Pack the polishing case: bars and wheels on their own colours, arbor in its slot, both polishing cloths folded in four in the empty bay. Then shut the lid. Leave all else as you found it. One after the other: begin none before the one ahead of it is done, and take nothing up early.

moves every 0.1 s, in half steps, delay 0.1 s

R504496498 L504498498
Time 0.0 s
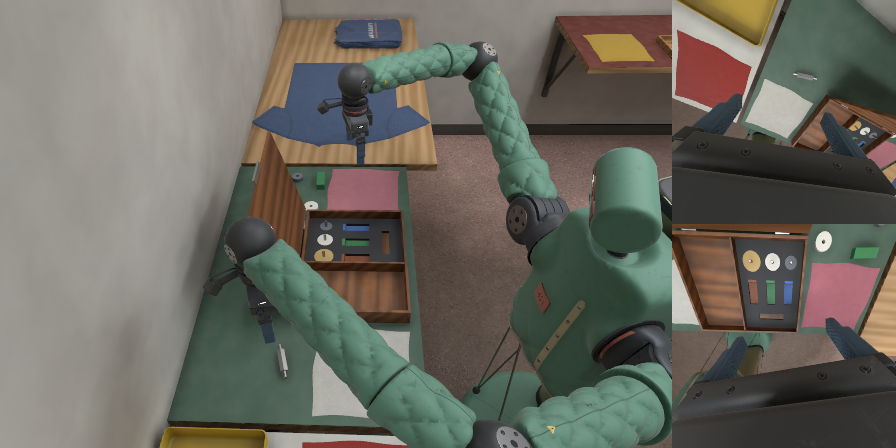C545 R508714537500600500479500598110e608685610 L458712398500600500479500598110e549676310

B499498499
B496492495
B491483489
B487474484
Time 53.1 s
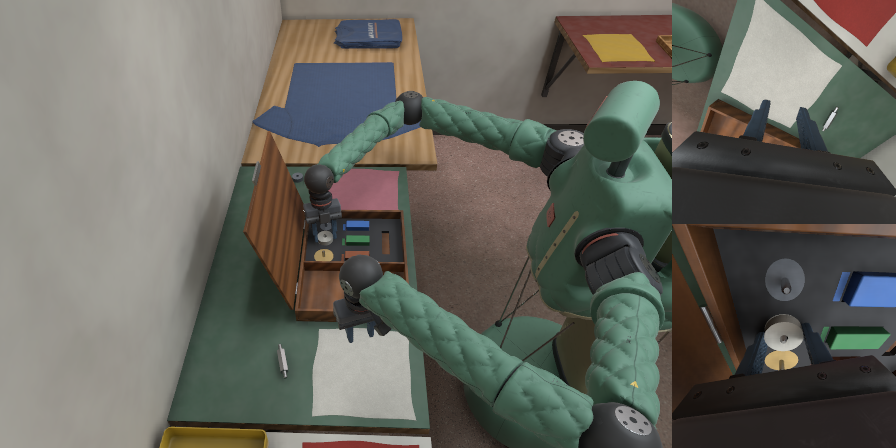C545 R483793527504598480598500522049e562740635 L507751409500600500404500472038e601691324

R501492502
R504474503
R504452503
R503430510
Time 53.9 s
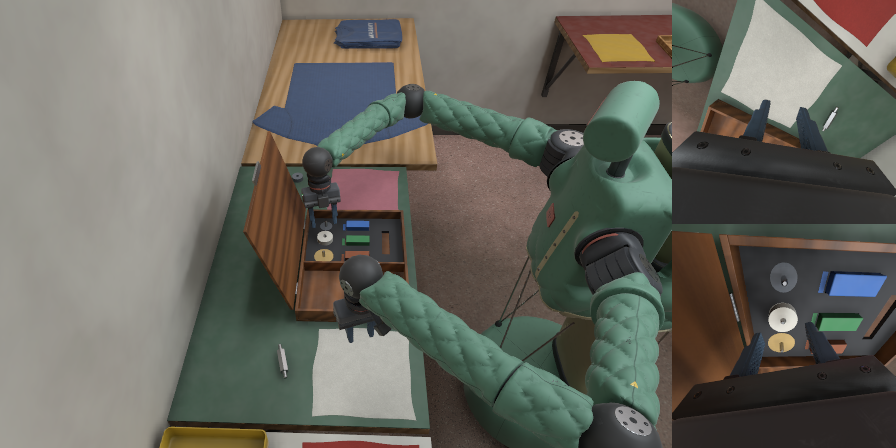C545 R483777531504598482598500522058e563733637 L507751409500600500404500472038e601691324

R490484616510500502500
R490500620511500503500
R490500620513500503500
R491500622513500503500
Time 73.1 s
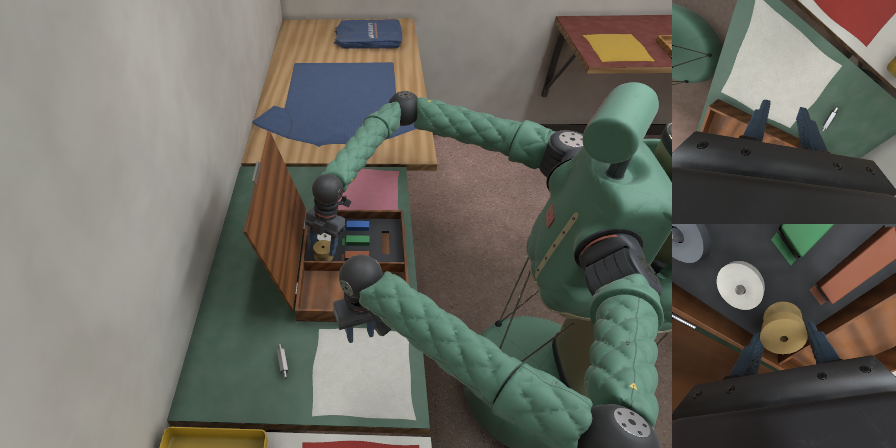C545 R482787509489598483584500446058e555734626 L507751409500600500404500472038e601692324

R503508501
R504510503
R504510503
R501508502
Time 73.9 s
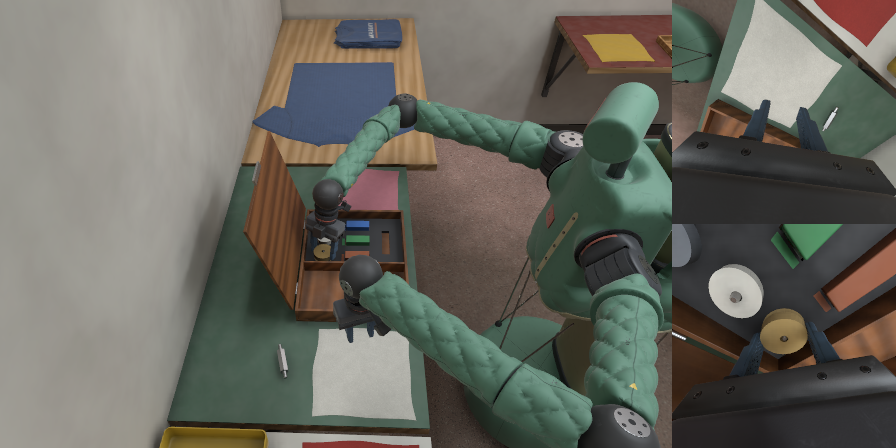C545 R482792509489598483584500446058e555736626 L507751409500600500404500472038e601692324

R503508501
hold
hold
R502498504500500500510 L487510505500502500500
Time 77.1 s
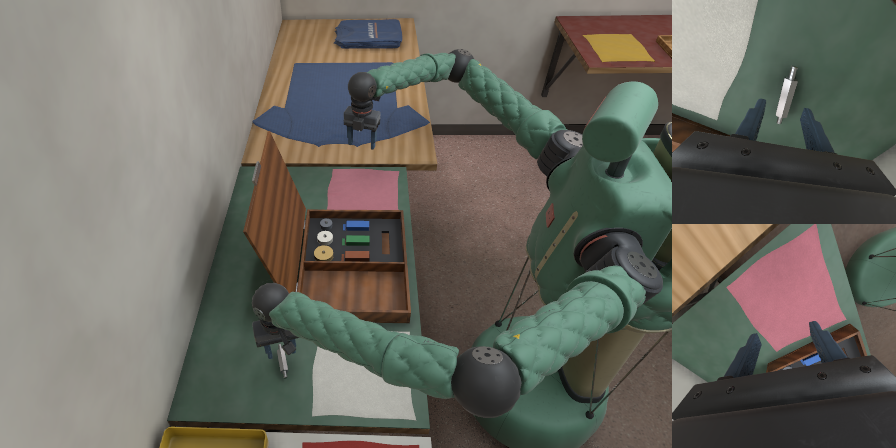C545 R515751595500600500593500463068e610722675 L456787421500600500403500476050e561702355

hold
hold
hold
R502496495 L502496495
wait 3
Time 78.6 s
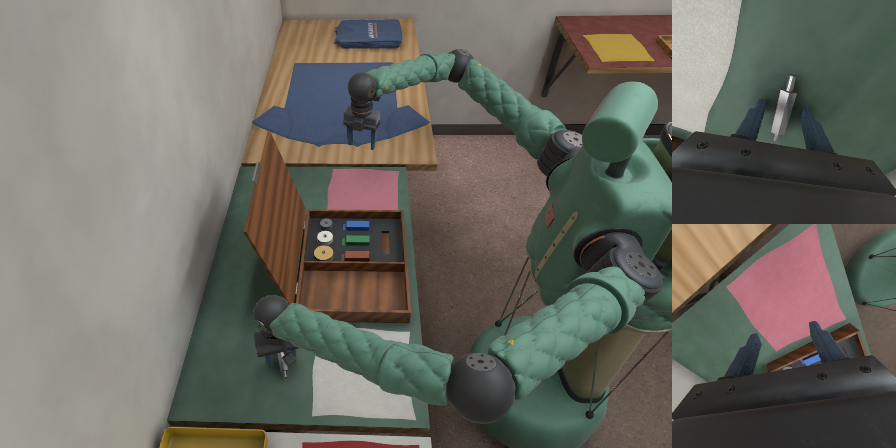C545 R515751594500600500593500463068e609722675 L456797420500600500403500477050e560707354

hold
L502498499500500500461
hold
hold
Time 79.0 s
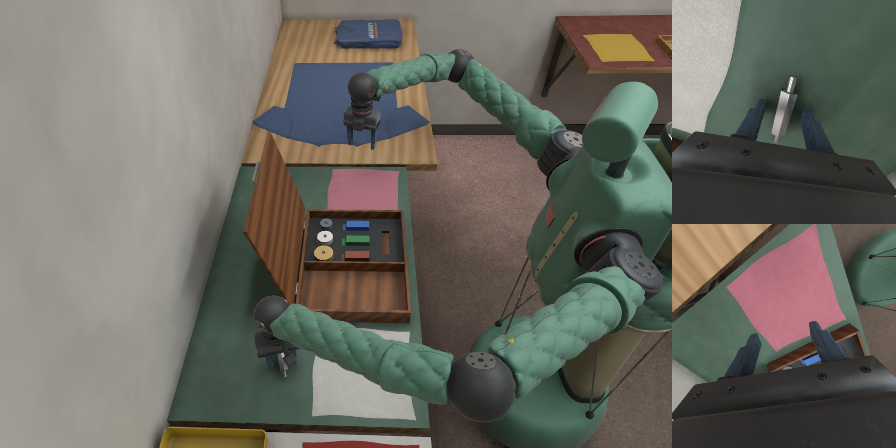C545 R515751595500600500593500463068e609722675 L456798420500600500403500477049e560706355

hold
hold
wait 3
L502476499
L507452501
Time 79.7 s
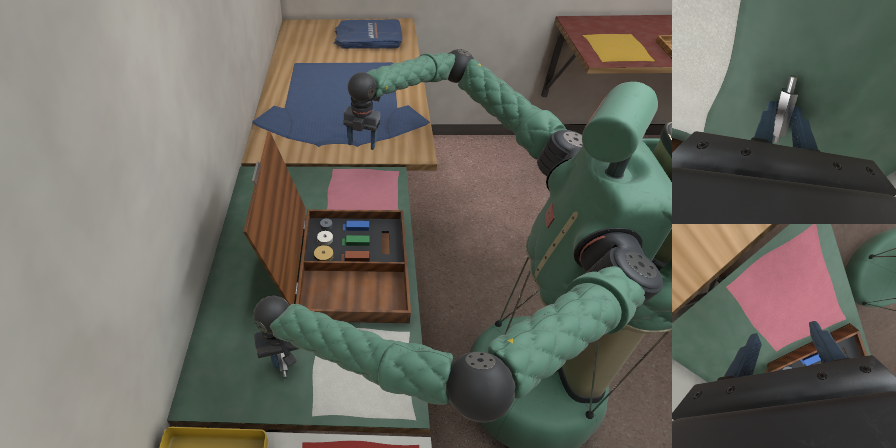C545 R515751594500600500593500463068e609722675 L456798420500600500403500477022e560706355

L519428506501502502500
L538418512500506500500e515470494
L564424523500516500500e522468486
L590440535500524500500e529472478
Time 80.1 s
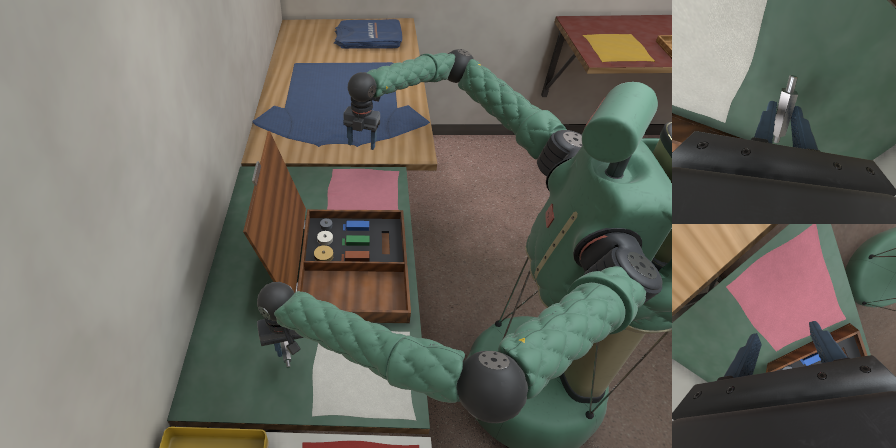C545 R515751594500600500593500463068e609722675 L461784421500600500402500480022e563701352

L602460540502526499500e530480476
L603468548502526499500
L600476559502524499500
L594480573500520500500
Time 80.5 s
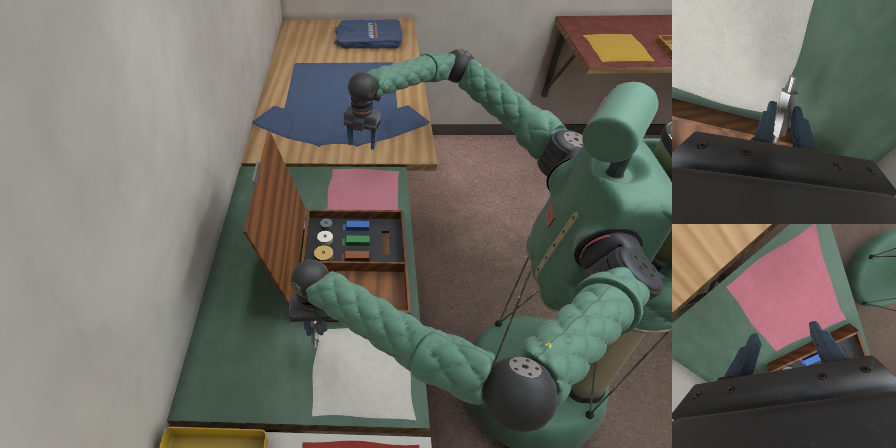C545 R515751594500600500593500463068e609722675 L481776431499600500400499498022e572695345

L584486585e485484523
L572490596501504497500e471482540
L562494603e460480554
L556498608e453484562
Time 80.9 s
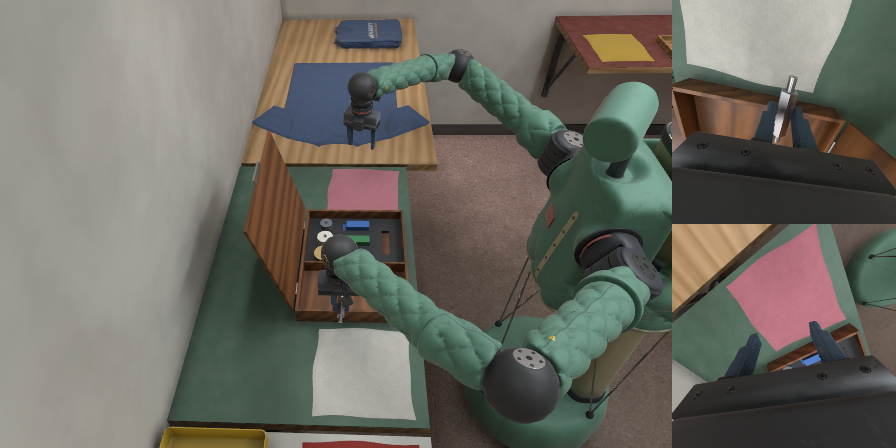C545 R515751595500600500593500463068e609722675 L498774451500600500400500505022e570690350

L553500608e453482567
L553500608e452484572
L552496606e453484576
L553498608e452486581
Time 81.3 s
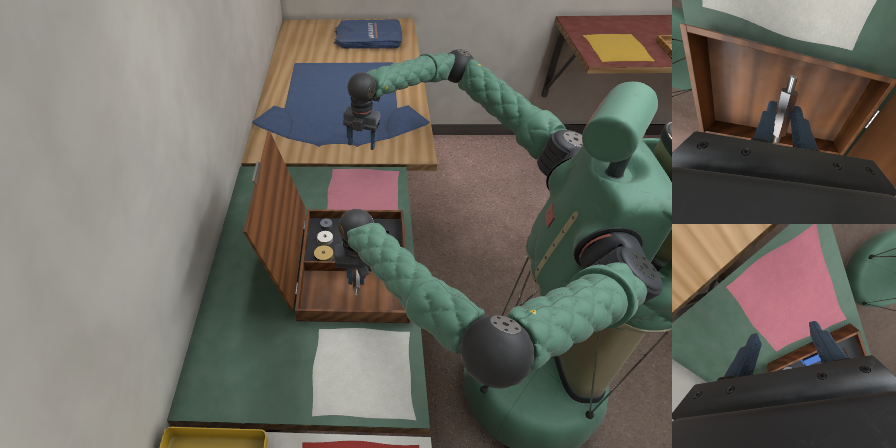C545 R515751595500600500593500463068e609722675 L508774471500600500400500505022e564686359

L551498604e454488582
L551498604e455488588
L552498606e457488592
L552500606e459492595
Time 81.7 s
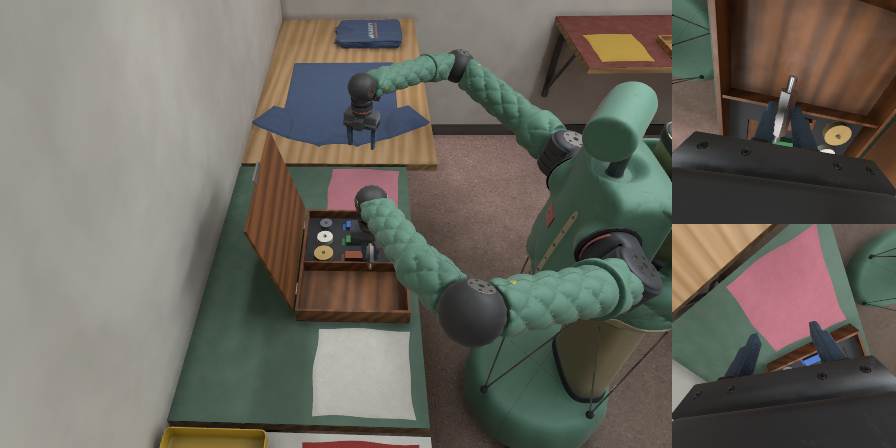C545 R515751595500600500593500463068e609722675 L519775495500600500400500505022e555680380

L553500608e459494600
L550506602e462498601
L540520583
L532536562
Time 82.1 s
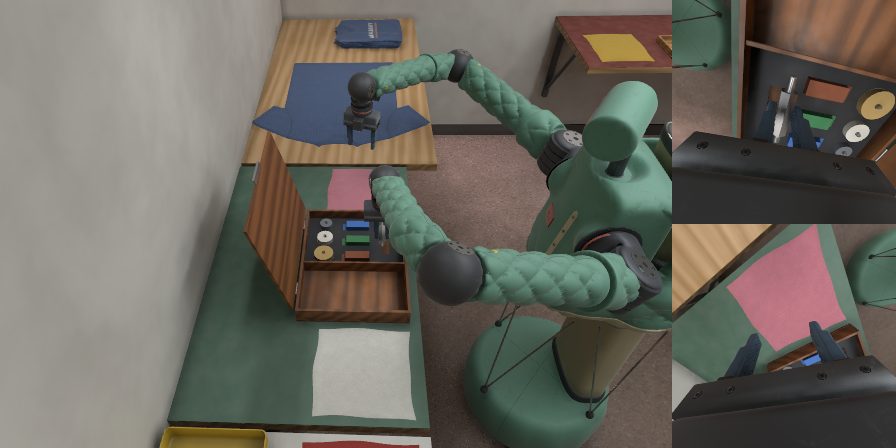C545 R515751595500600500593500463068e609722675 L528776514500600500400500505022e550678395

L520548539
L514554522
L507550510
L503538501e485524523
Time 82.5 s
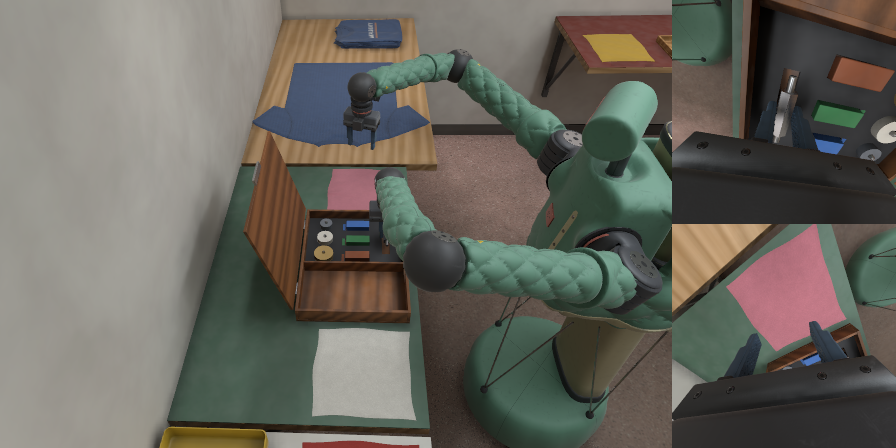C545 R515751594500600500593500463068e609722675 L532787522500600500400500505022e544682405

L502520499e490516516
hold
hold
hold
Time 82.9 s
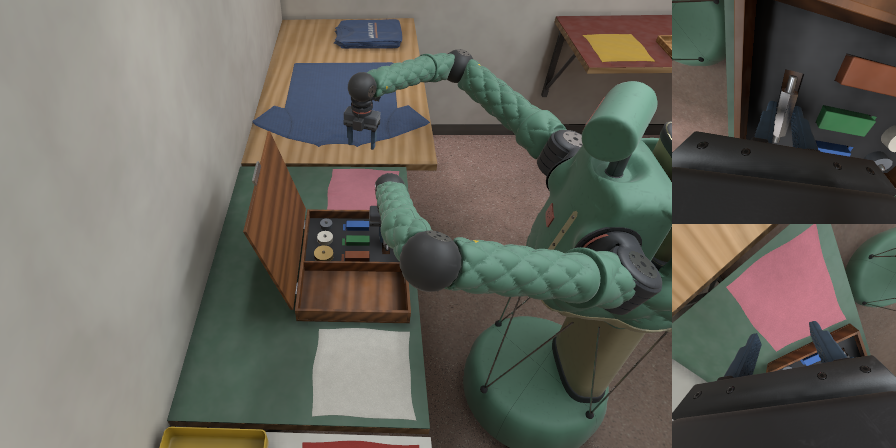C545 R515751595500600500593500463068e609722675 L532791523500600500400500505022e543684407

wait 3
L501496497
L499498498
L499500498
L501504497
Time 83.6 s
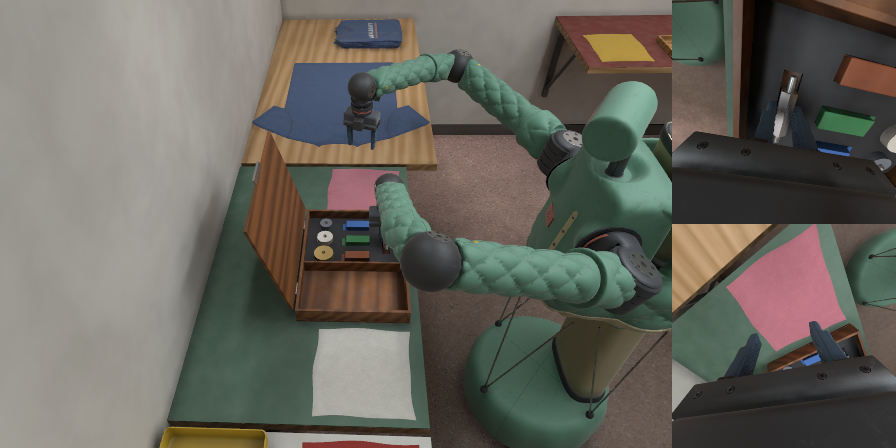C545 R515751595500600500593500463068e609722675 L532791523500600500400500505022e543684407

L501506497
L502506499
L502506499
L504506498
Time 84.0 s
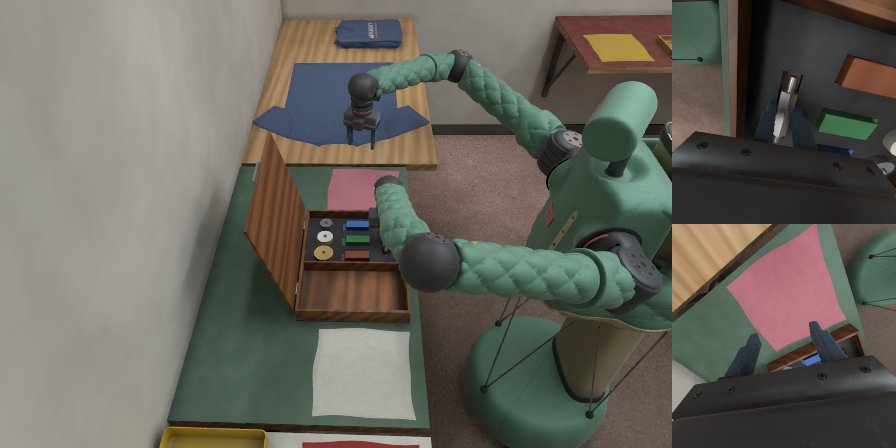C545 R515751595500600500593500463068e609722675 L532793523500600500400500505022e543685408

L503504496
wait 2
L501502497500500500510
L501502497500500500509
L501500497
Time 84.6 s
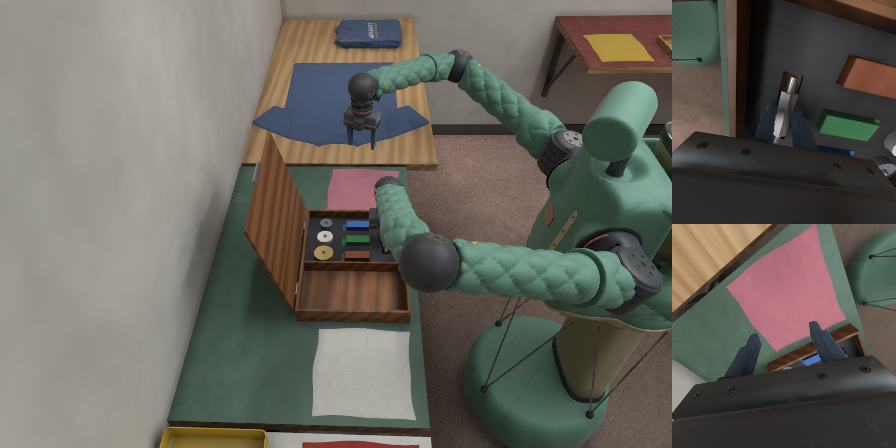C545 R515751595500600500593500463068e609722675 L532794523500600500400500505022e542686408

R502500499 L502496499
R503512505498496501500 L502482499
R503528514496492502500 L502462499
R505546527495488503500 L501436502
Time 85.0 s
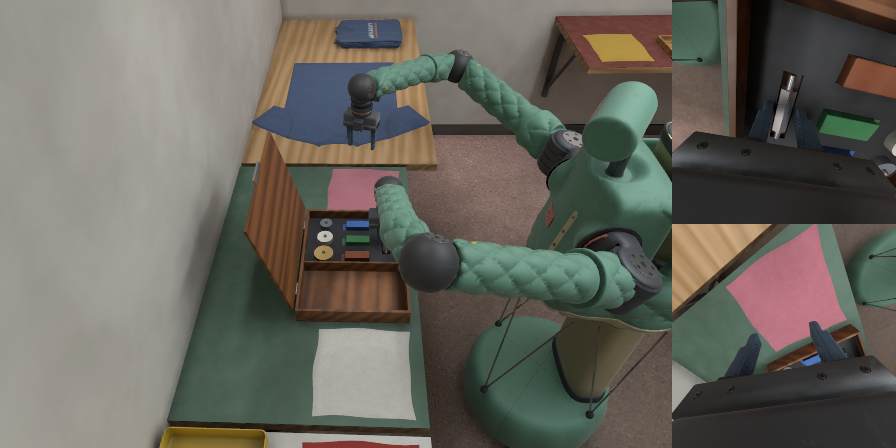C545 R515752595500600499593500464068e609723675 L532793523500600500400500505031e543685408

R508564537492486502497e535530520 L499424507e510474502
R508578546490482503500e543532523 L487426527503500501500
R506582551488480504483 L476442550504502500503
R506582555488480504500 L466472574508504498500
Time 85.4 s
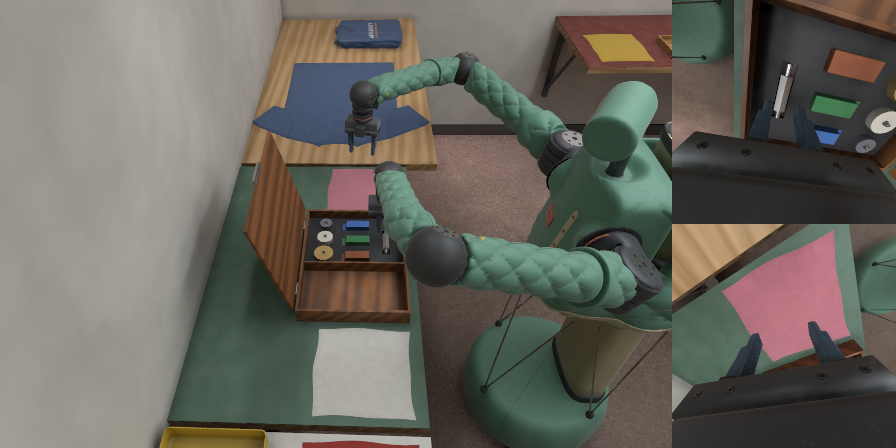C545 R516767604499600493597500475055e620730681 L530778527500600502400499505031e545679409

R506576560490480503492 L458496589511504499503e470534572
R506572551492484502500 L456518594511504499500e466542583
R506562533494488501500 L458520594510502502500
R506550517 L457522592510502502500
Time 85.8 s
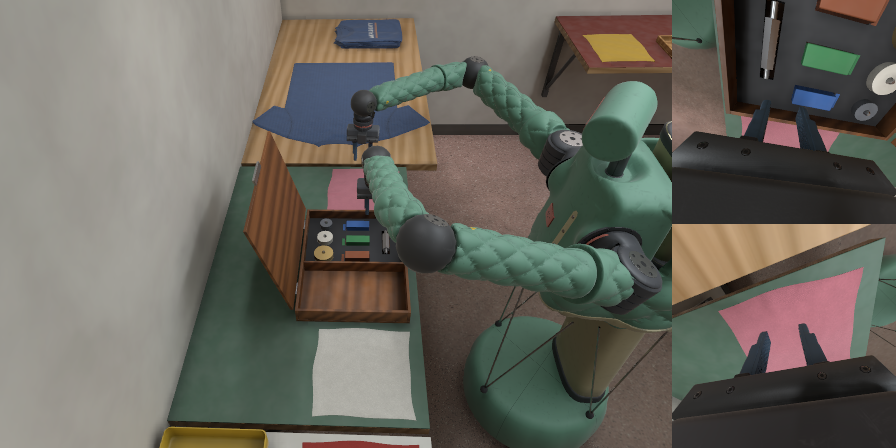C545 R517782614498599486599500487040e627734684 L522778542501600507400500508037e541683419

R503530505 L458522589512504501503
R502512499 L464530575509504500500
R501502497 L474538558507502501500
L486536534
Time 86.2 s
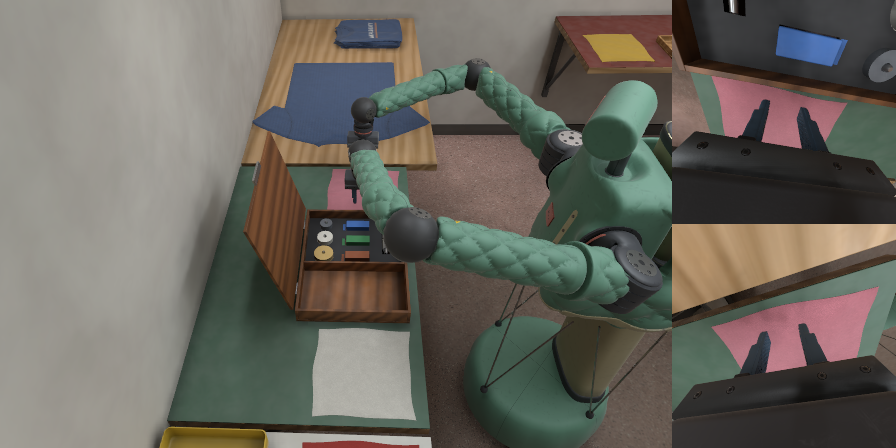C545 R517790617499599485599500490040e629736684 L514783561502599513401500510040e537693434

L495530512503500501500
L500516500
hold
hold
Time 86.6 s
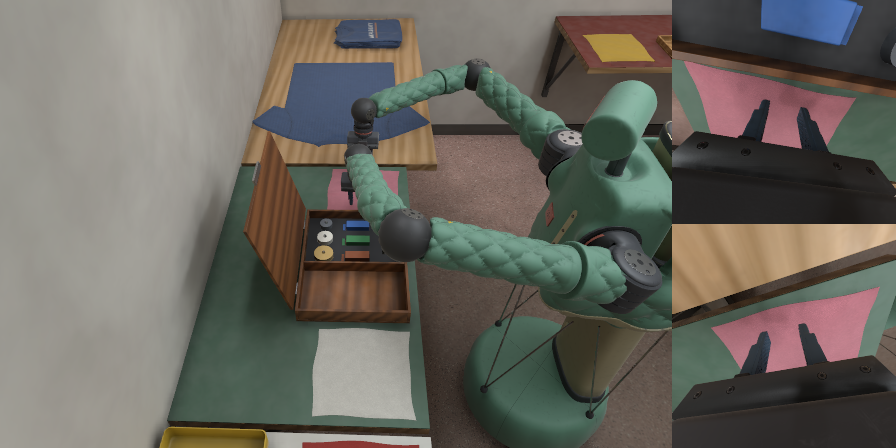C545 R517790617499599485599500489040e630736684 L512790566502599515401500511040e535698438

hold
R502512499500504500500 L504512498500494500500
R502526499501510502500 L505526497500490500500e497514520
R502532499501510502500 L505532497500490500500
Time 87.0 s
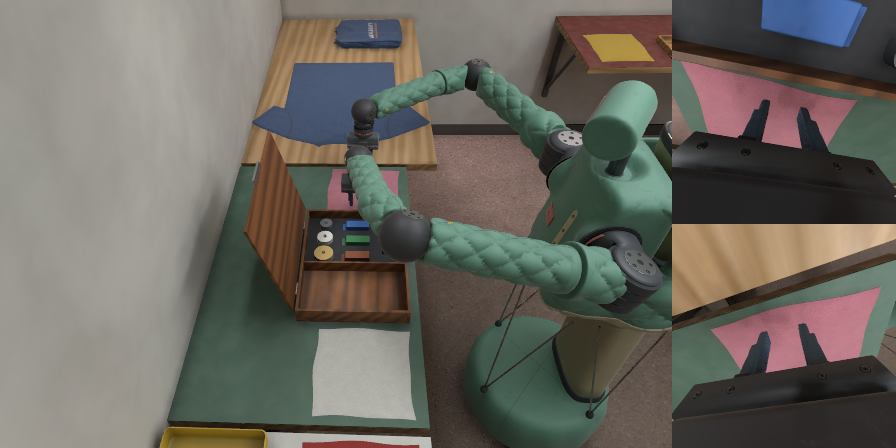C545 R517793617498599485599500486040e630737685 L512793565501599515400500507040e535699439

R502524499500506500500 L504524498501492502500
R504520498 L503520496
R503514496500500500493 L503516496500498500494
R503508496 L502508499500500500500
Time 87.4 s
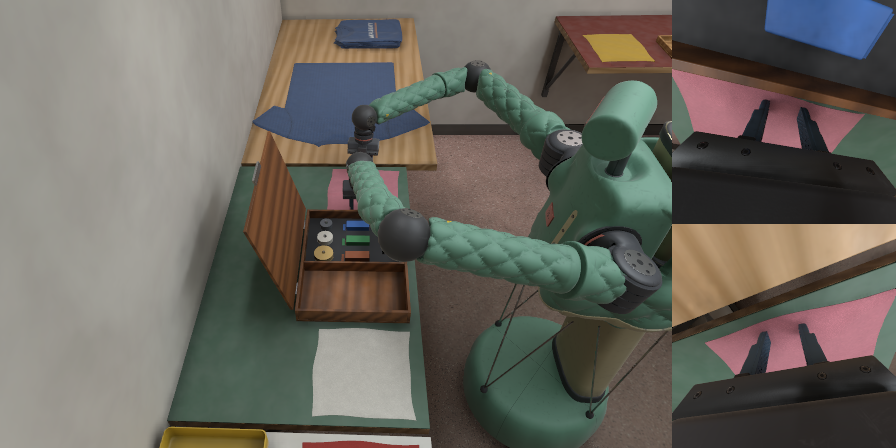C545 R517798617498599485599500484035e630739685 L512798565500599515400500504040e535700439

R502504499500498500490 L502504499500502500490
R502502499500498500490 L502504499500504500490
R502502499500496500493 L502504499500504500490
hold
